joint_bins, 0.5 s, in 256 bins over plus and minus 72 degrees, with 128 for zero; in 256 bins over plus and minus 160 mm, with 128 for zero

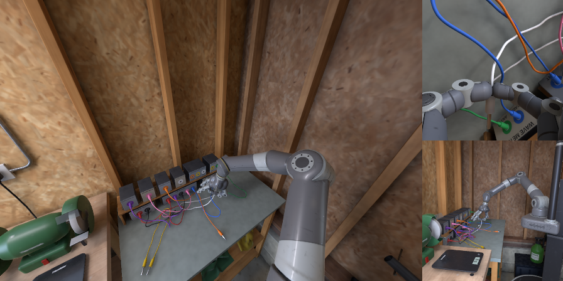R joints 41 52 58 103 -62 51 -44, 646 58 94, 14 19 -97, 39 89 23, 0, tips 0 -13 157, 30 100 174, 0 8 160, -30 99 175. Torso joints 751. Base. Camera 30 146 846, 86 -9 -49, -11 -99 0

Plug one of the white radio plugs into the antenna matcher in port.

114 133 140 112 131 160 70 0 128 132 125 128 123 129 128 123 124 128 124 129 129 128 128 128
